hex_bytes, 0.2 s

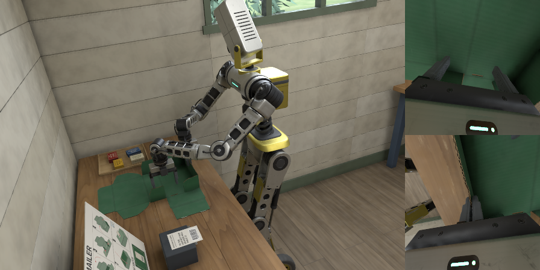R -157 834 1339, 3 99 -13, -95 -1 -32, 3. L -267 850 1192, 0 100 0, 95 0 32, 98. Base. Camera 892, -5 45 89, 99 10 0

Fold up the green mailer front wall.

800800800800800800FFF7156747978008008001B4800800800
